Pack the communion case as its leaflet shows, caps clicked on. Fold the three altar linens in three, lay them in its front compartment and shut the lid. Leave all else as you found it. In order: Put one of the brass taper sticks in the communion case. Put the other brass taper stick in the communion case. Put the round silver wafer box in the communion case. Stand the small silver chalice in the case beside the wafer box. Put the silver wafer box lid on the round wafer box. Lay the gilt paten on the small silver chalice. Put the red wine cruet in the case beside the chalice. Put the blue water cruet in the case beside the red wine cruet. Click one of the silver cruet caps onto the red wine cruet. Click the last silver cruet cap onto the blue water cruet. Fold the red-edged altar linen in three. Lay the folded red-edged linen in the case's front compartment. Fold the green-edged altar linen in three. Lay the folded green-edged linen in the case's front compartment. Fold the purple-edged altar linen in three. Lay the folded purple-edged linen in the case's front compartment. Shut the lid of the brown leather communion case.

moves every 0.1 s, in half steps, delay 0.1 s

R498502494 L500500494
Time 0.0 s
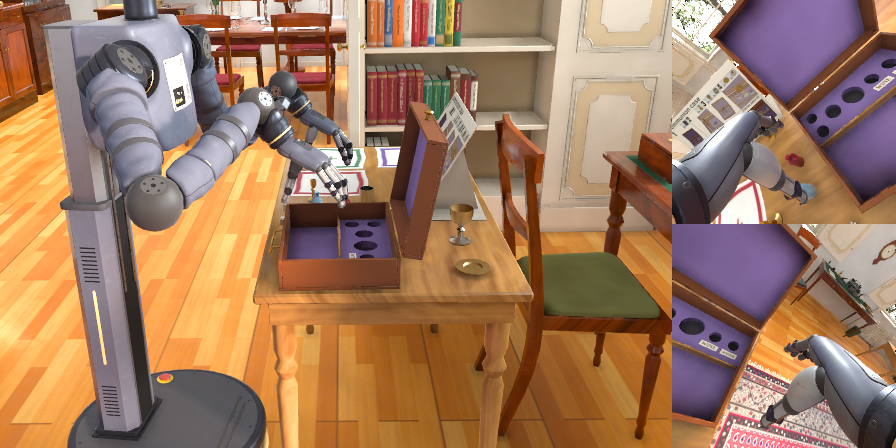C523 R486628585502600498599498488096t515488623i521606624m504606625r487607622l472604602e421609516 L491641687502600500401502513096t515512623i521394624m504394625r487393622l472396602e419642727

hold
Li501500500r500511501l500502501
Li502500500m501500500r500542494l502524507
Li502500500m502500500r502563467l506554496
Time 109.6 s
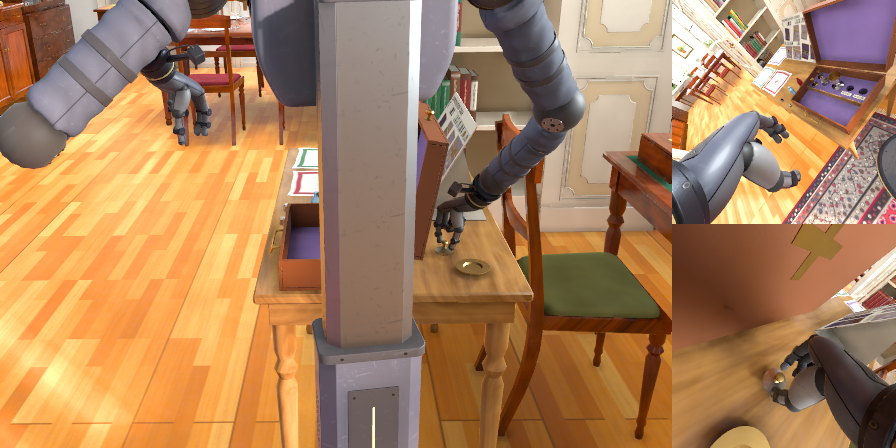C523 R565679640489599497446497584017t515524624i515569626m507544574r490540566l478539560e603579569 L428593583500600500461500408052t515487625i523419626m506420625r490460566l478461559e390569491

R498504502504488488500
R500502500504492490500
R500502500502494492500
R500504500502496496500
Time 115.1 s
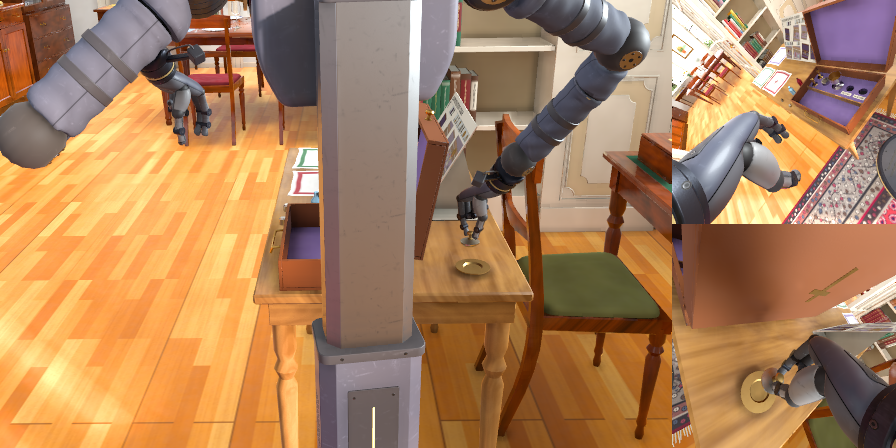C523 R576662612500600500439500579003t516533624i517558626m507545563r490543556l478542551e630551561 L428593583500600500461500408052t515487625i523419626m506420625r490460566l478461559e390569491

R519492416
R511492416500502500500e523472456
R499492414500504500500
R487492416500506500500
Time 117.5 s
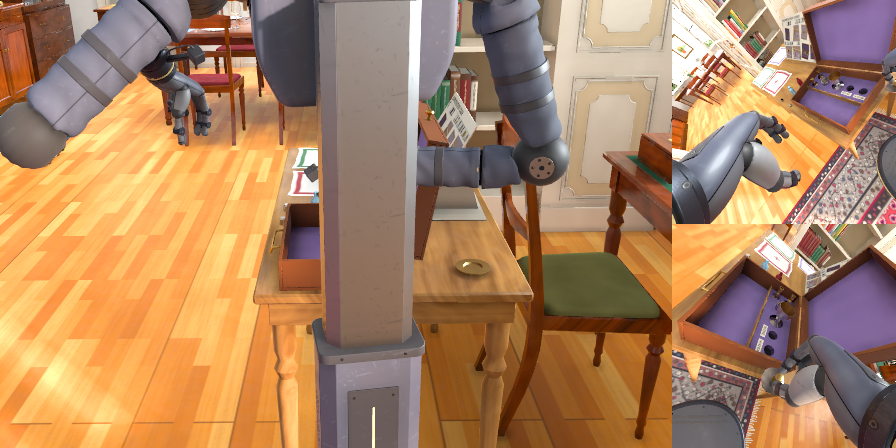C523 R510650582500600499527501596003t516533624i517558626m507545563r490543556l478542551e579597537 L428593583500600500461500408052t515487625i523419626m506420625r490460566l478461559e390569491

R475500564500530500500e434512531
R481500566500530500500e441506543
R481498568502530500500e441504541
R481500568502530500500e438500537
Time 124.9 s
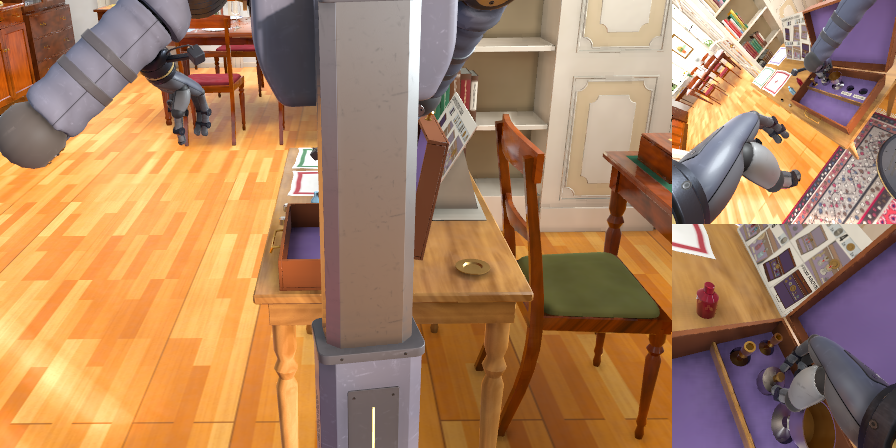C523 R517670655500600500581500559014t515527624i515567625m507544568r490541560l479539554e539577589 L428593583500600500461500408052t515487625i523419626m506420625r490460566l478461559e390569491

Rm500501504r500500503
Rm500500502r500500502l500500502
Rm500500502r500500502l501500502
Rm500500502r500500502
Rm500500502l501500502
Rm500500502r500499501l500500502
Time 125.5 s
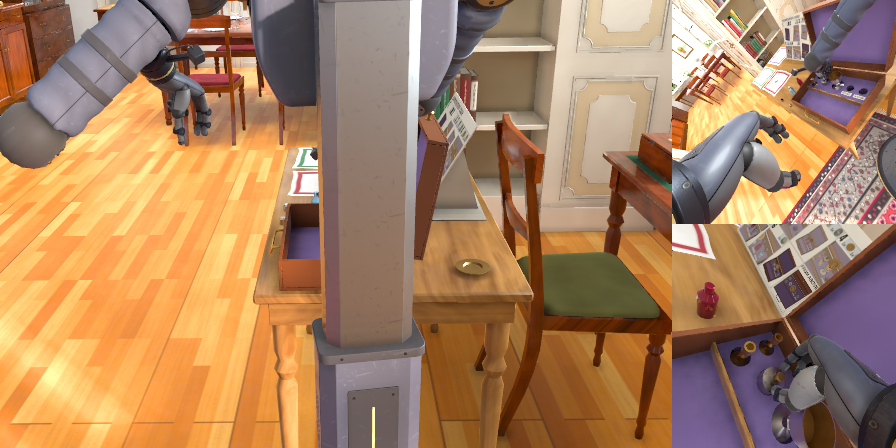C523 R517670655500600500581500559014t515526624i515568625m506543573r490541565l479539559e539577589 L428593583500600500461500408052t515487625i523419626m506420625r490460566l478461559e390569491

hold
R500502502
R500496502
R500490500
R500478500e542498513
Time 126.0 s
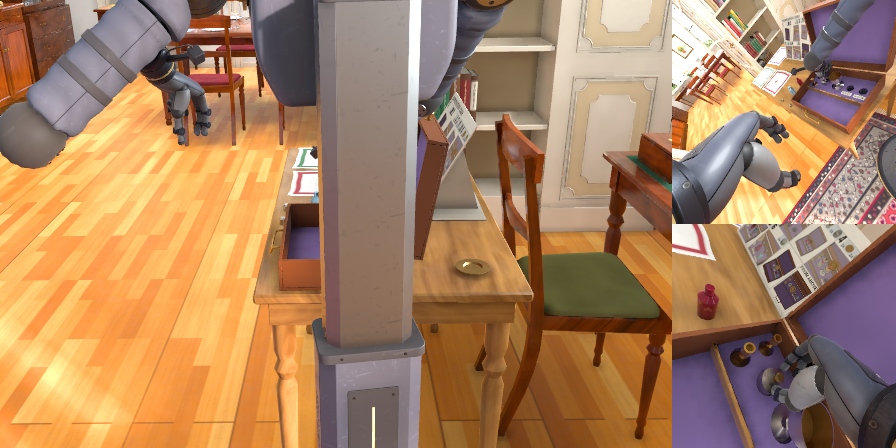C523 R517668655500600500581500559014t515526624i515568625m506543574r490540566l479539559e542578589 L428593583500600500461500408052t515487625i523419626m506420625r490460566l478461559e390569491

R500464502e550494519
R498448502
R492440498
R472444492
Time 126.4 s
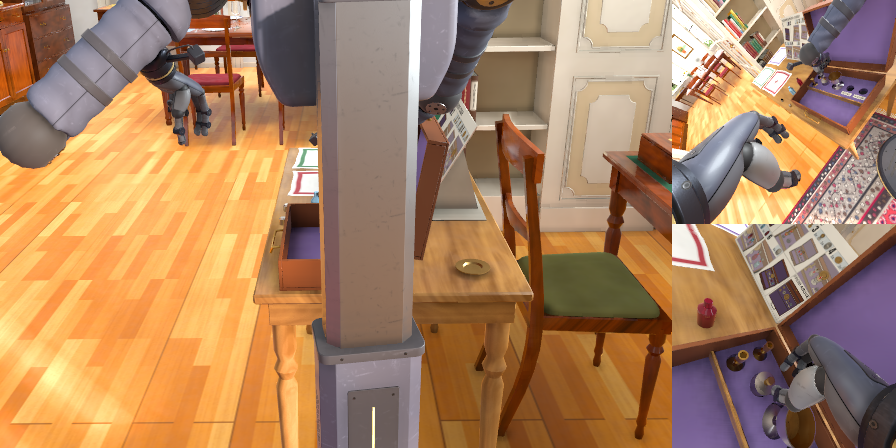C523 R516657655500600500581500559014t515526624i515568625m506543574r490540566l479539559e552577592 L428593583500600500461500408052t515487625i523419626m506420625r490460566l478461559e390569491

R452454483
R448470463500498500500
R455484443500496500500
R467496426500494500500e516516484
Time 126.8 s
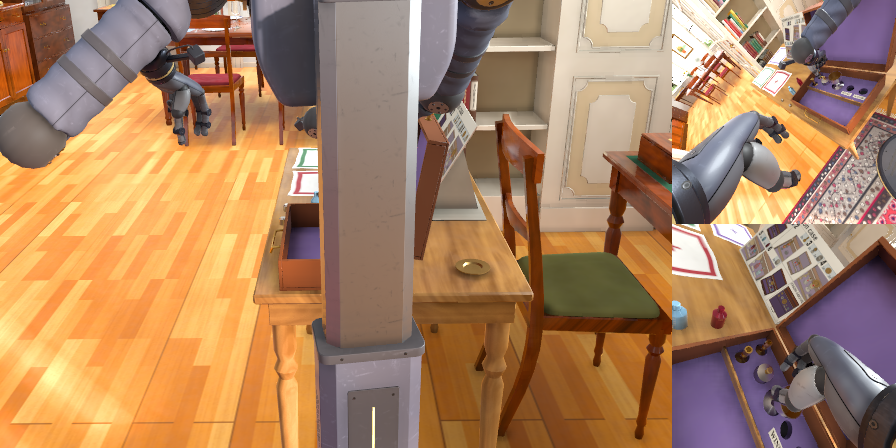C523 R506649647500600500580500560014t515526624i515568625m506543574r490540566l479539559e551578591 L427593583500600500461500408052t515487625i523419626m506420625r490460566l478461559e390569491

R477498418500494500500e520518482
R481500414498494500500e518520478
R481500416498494500500e516522476
R481500418500490500500e516520476
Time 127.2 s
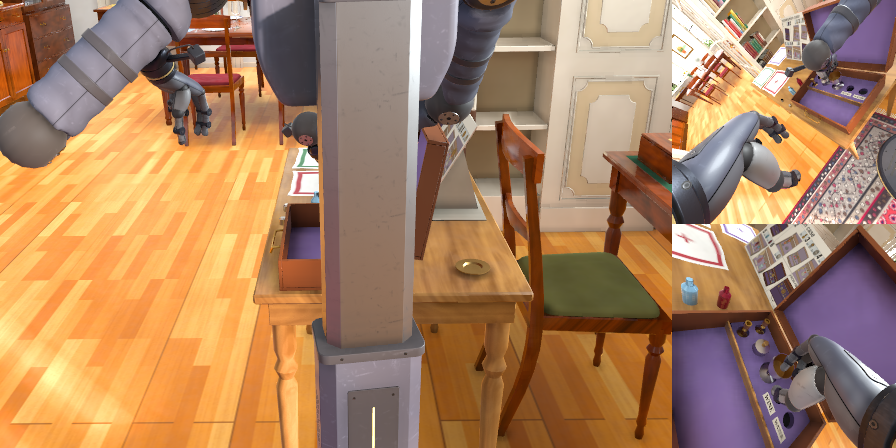C523 R501648628500600500577500564014t515526624i515568625m506543574r490540566l479539559e555583586 L428593583500600500461500408052t515487625i523419626m506420625r490460566l478461559e390569491

R487502420500486500500e520518478
R499504424498482500500e530514480
R509504428498476500500e538512484
R515504430500472500500e544508485
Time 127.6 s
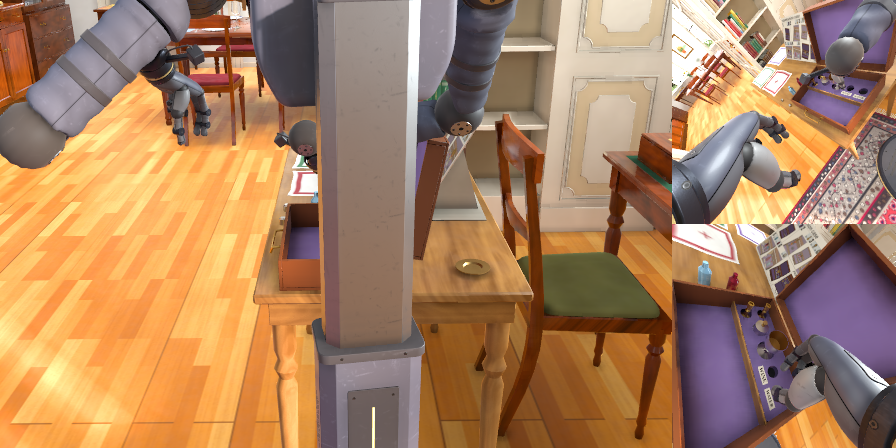C523 R500648611500600500567500574014t515526624i515568625m506543574r490540566l479539559e561586581 L427593583500600500461500408052t515487625i523419626m506420625r490460566l478461559e390569491

R517506430500470500500e546510477
R517506430498470500500
R517506432498470500500
R517504432500470500500
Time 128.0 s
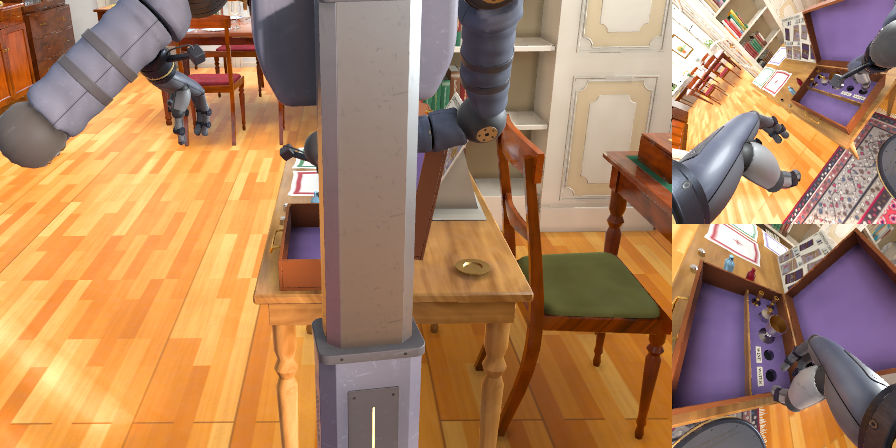C523 R504649596500600500549500587014t515526624i515568625m506543574r490540566l479539559e571588576 L428593583500600500461500408052t515487625i523419626m506420625r490460566l478461559e390569491

R519504432500470500500
R525506436500470500500e540494495
R533508440500470500500e544490499
R543508445500470500500e554484497
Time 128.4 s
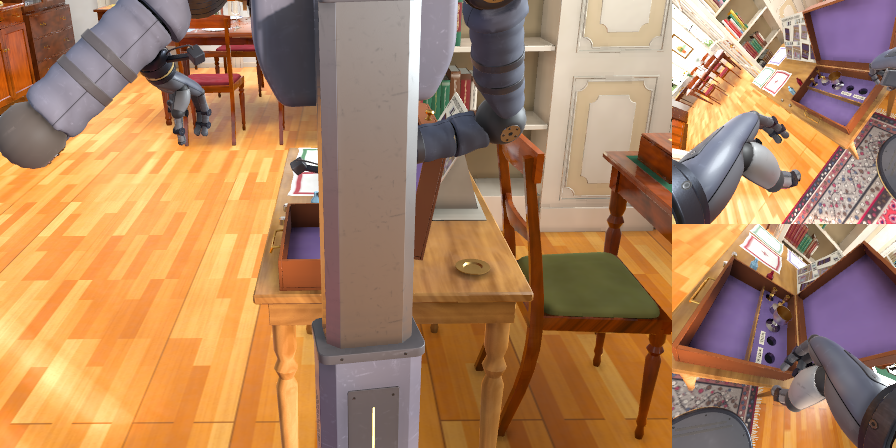C523 R509649582500600500527500596014t515526624i515568625m506543574r490540566l479539559e580587574 L428593583500600500461500408052t515487625i523419626m506420625r490460566l478461559e390569491

R553508449498470500500e562478497
R561510455498470500500e568472499
R567510459500470500500e572466499
R570510465500470500500e572460497
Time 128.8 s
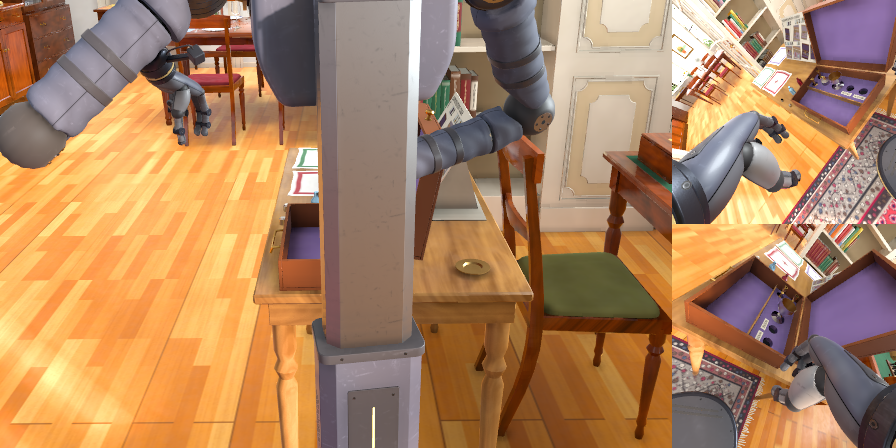C523 R523651571500600500504500600014t515526624i515568625m506543574r490540566l479539559e594582573 L428593583500600500461500408052t515487625i523419626m506420625r490460566l478461559e390569491

R574510471500470500500e574454497
R578510479500472500500e576446499
R582510489500474500500e576438497
R586510495498476500500e578432487
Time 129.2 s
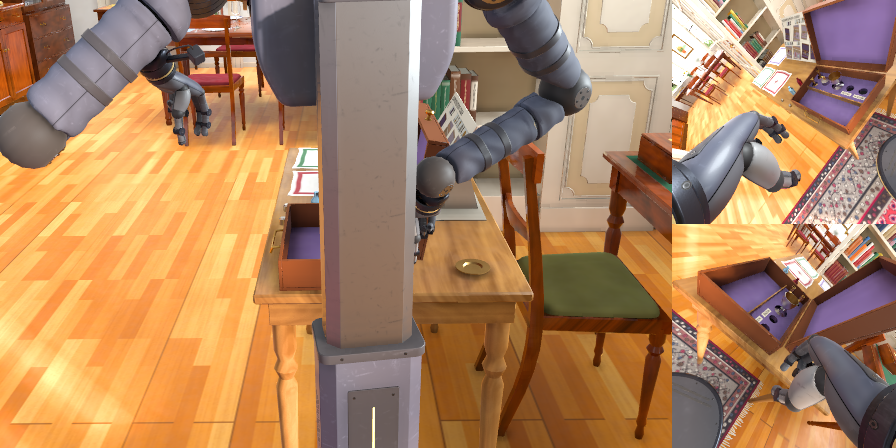C523 R540652566500600500482500598014t515526624i515568625m506543574r490540566l479539559e610571573 L428593583500600500461500408052t515487625i523419626m506420625r490460566l478461559e390569491

R588510499498476500500e584428469
R588510501500476502500e579426459
R588510501500476502500e569426457
R586510501500476500500e557428459
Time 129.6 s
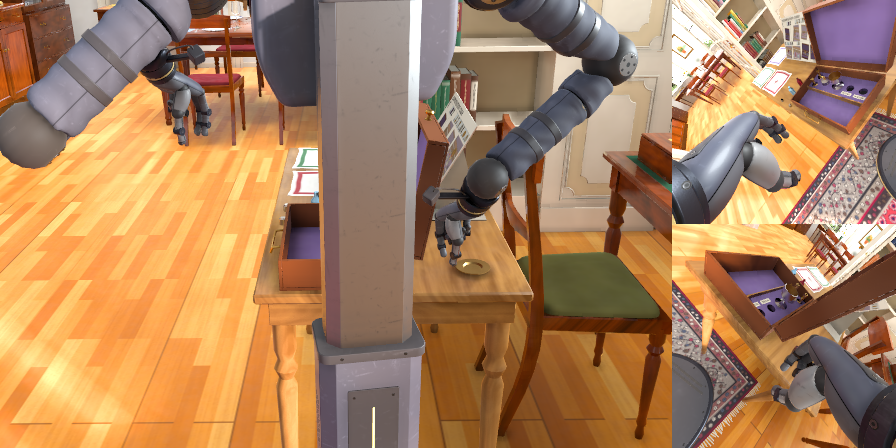C523 R559654566500600500465500594014t515526624i515568625m506543574r490540566l479539559e626556565 L428593583500600500461500408052t515487625i523419626m506420625r490460566l478461559e390569491

R582510507500478500500
R568512521500482500500
R552514537500486500500
R533518558500492500500
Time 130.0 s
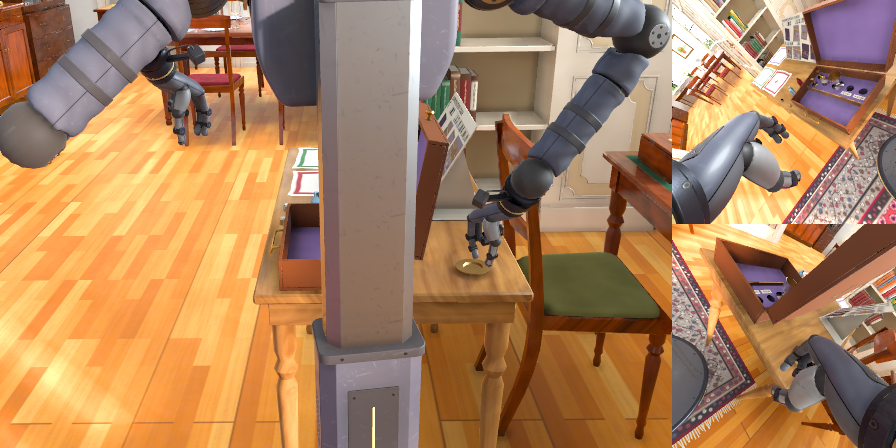C523 R574656570500600500451500587014t515526624i515568625m506543574r490540566l479539559e633545560 L428593583500600500461500408052t515487625i523419626m506420625r490460566l478461559e390569491

R517520574500496500500
R507520584
R503520586e488502528
R501520586e486502532
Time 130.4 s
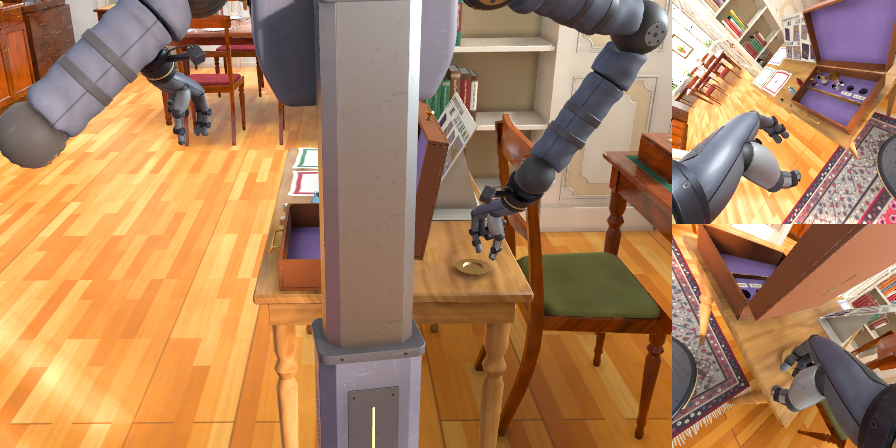C523 R577660588500600500450500586014t515526624i515568625m506543574r490540566l479539559e631545565 L428593583500600500461500408052t515487625i523419626m506420625r490460566l478461559e390569491

R503518580e486504528
R503512550
hold
R500502500
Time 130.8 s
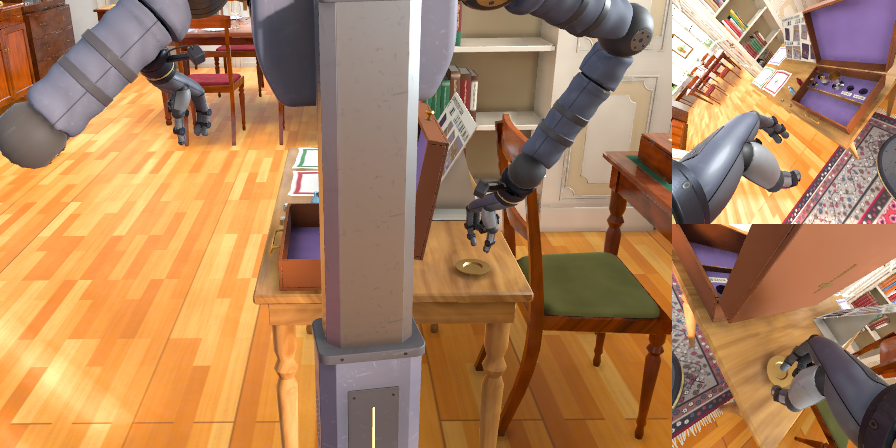C523 R577663599500600499450501586014t515526624i515568625m506543574r490540566l479539559e628547569 L428593584500600500461500408052t515487625i523419626m506420625r490460566l478461559e390569491

R500502498
hold
hold
R502514536
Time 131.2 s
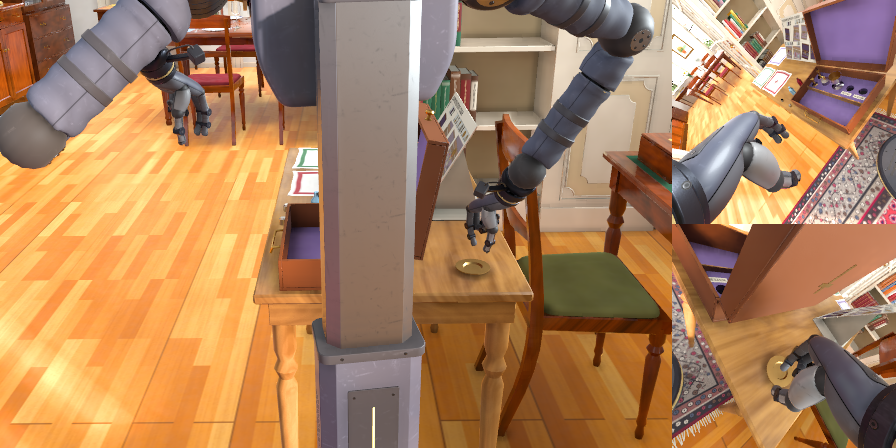C523 R577663599500600500450500587014t515526624i515568625m506543574r490540566l479539559e628547569 L428593583500600500461500408052t515487625i523419626m506420625r490460566l478461559e390569491

R503526568
R501536568
R501546548
R502548530e474532512
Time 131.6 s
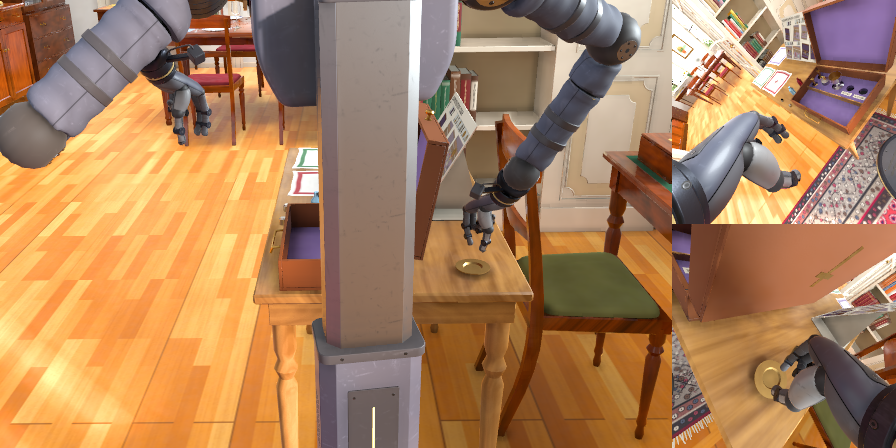C523 R577670612500600499450501587014t515526624i515567625m506543574r490540566l479539559e623553573 L428593584500600500461500408052t515487625i523419626m506420625r490460566l478461559e390569491

R502542518e478528508
R500532512
R500522506
R502510504
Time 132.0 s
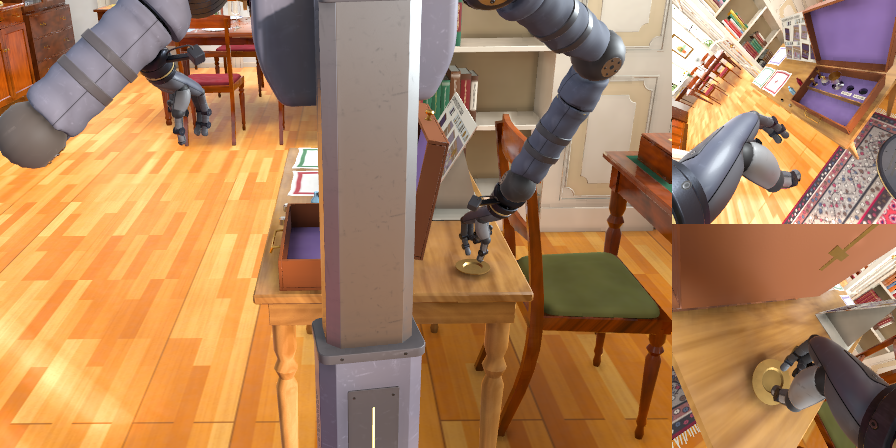C523 R577677615500600499450501587014t515526624i515567625m506543574r490540566l479539559e619559574 L428593583500600500461500408052t515487625i523419626m506420625r490460566l478461559e390569491

R502504502
hold
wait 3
Rt500496501i500506501m499500504
Rt500484503i500518503m499505523
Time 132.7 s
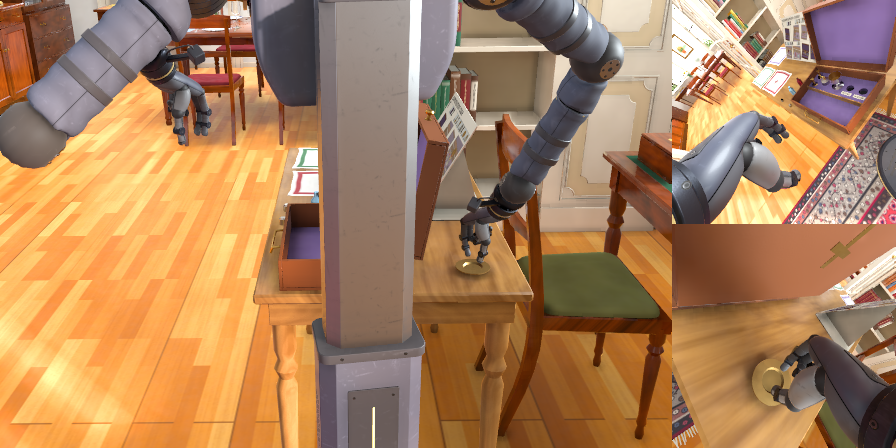C523 R577677615500600500450500587015t515526624i515569625m506543575r490540566l479539559e619559574 L428593583500600500461500408052t515487625i523419626m506420625r490460566l478461559e390569491

Rt500471501i505529501m498528544
Rt501469498i506527498m497551543
Rt501477496i506519496m501555525
Ri505510497m503533505
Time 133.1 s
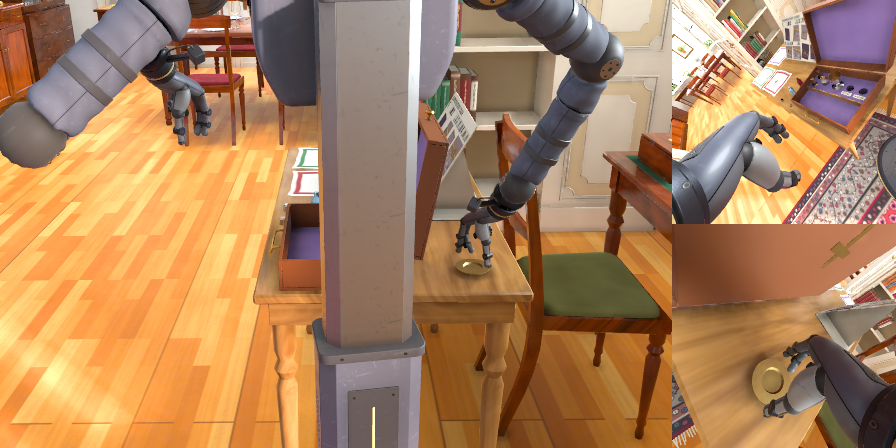C523 R578677615500600500450500587089t515492624i521602625m504591626r490540566l479539559e619559574 L428593583500600500461500408052t515487625i523419626m506420625r490460566l478461559e390569491

Ri503504499m503516500
hold
hold
hold
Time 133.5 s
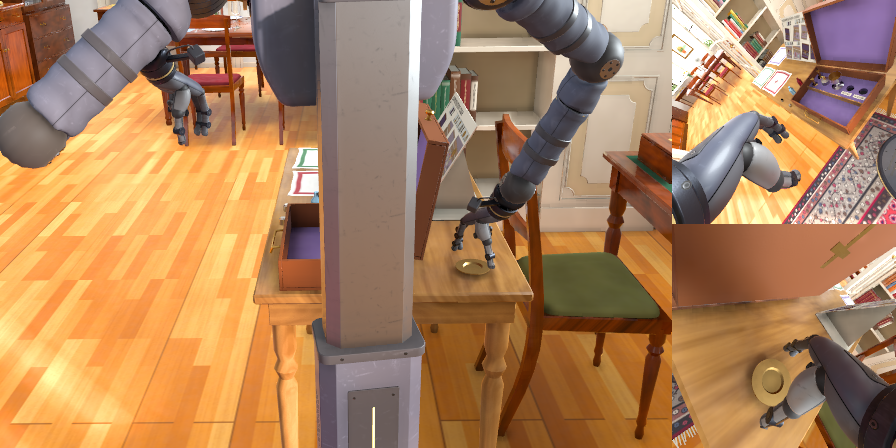C523 R578677615500600500450500587096t516487623i524606624m507607626r490540566l479539559e619559574 L428593583500600500461500408052t515487625i523419626m506420625r490460566l478461559e390569491

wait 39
Rt500502501i500498501m500498500
hold
R500506500
R500508500
R500508500
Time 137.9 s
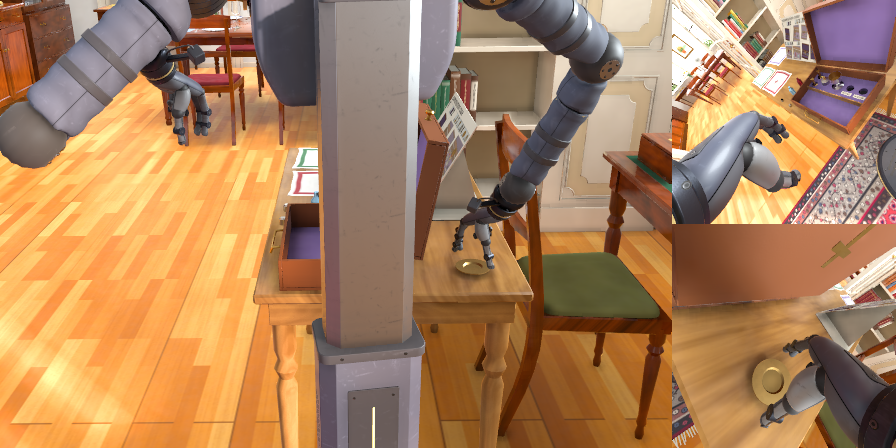C523 R577677615500600500450500587096t515489624i524604625m507605625r490540566l479539559e619559574 L428593583500600500461500408052t515487625i523419626m506420625r490460566l478461559e390569491

R500510500
R500514498
R500514498
R500514498
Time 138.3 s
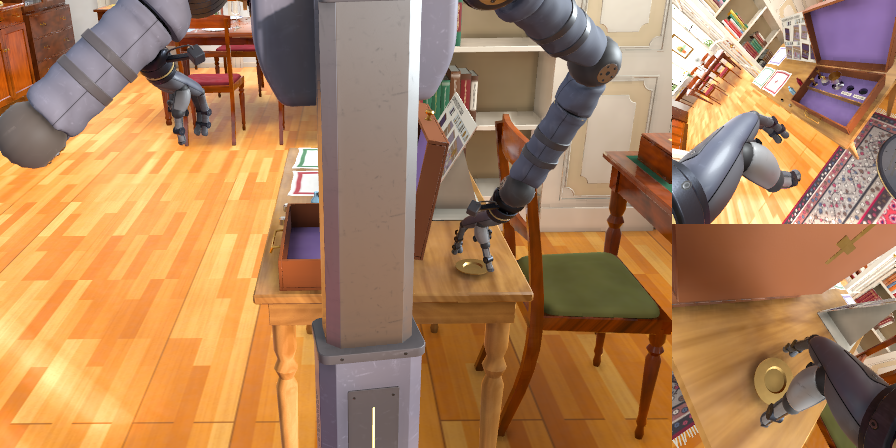C523 R577679615500600500450500587096t515489624i523604625m507605625r490540566l479539559e618561573 L428593583500600500461500408052t515487625i523419626m506420625r490460566l478461559e390569491

R500514500
R502516500
R502516500
R500514500
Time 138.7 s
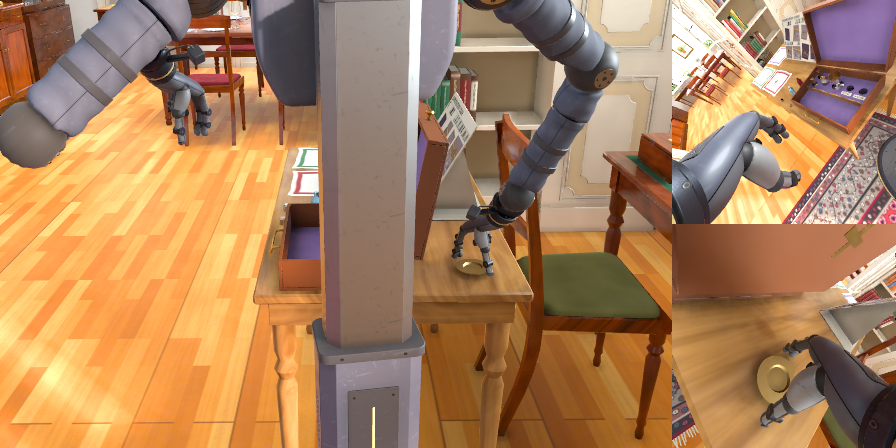C523 R577682615500600500450500587096t515489624i524604625m507605625r490540566l479539559e616564572 L428593583500600500461500408052t515487625i523419626m506420625r490460566l478461559e390569491

R500514500
R502514500
R502512500
R502504500
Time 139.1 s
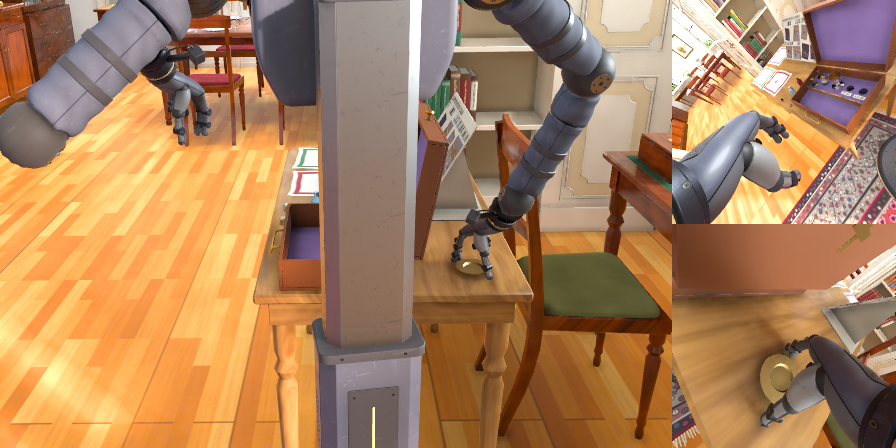C523 R577684615500600500450500587096t515489624i524604625m507604625r490540566l479539559e615565572 L428593583500600500461500408052t515487625i523419626m506420625r490460566l478461559e390569491

Rm499500500
hold
hold
hold
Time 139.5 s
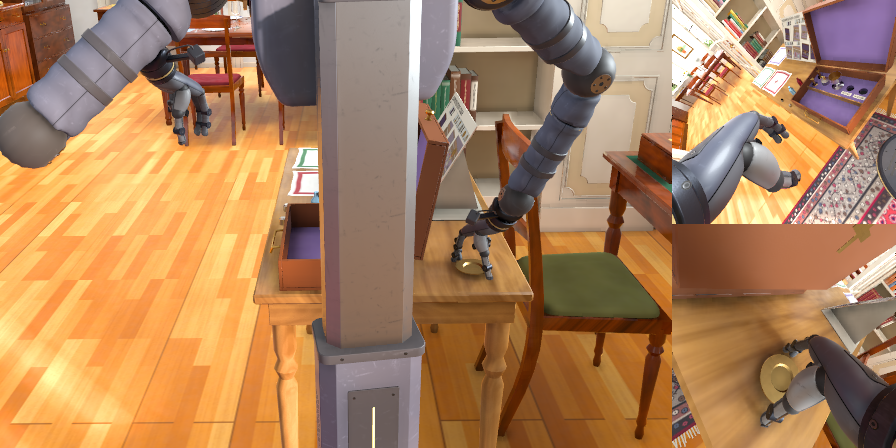C523 R577684615500600500450500586096t515490624i524604625m506605625r490540566l479539559e615565572 L428593583500600500461500408052t515487625i523419626m506420625r490460566l478461559e390569491

hold
R504504508502500502500t500501500i500498500m500498500
R504504514t500504501i500495500m500495500
R504504510t499507501i500494500m500495500
Rt499507500i500495500m500495500
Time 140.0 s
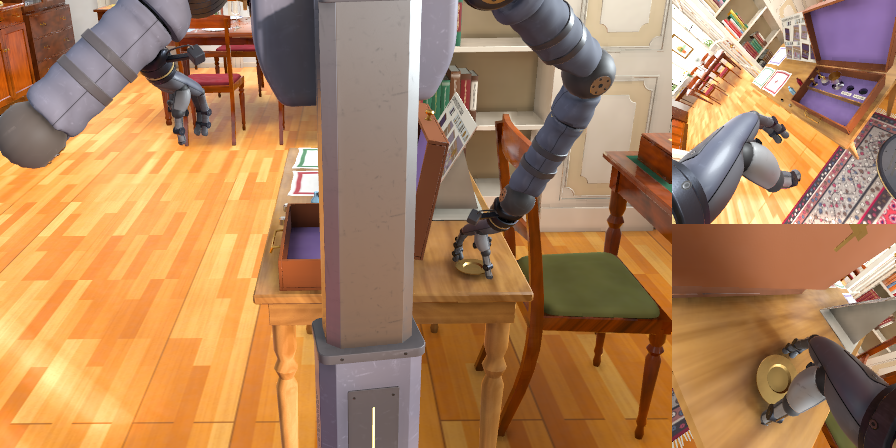C523 R578684617499600501450499587091t515494624i523598625m506600625r490540566l479539559e615566572 L428593583500600500461500408052t515487625i523419626m506420625r490460566l478461559e390569491

Ri500494500m500495500
Rt500504500i500494500m500495500
Rt500506500i500494500m500495500
Rt500506500i500494500m500495500
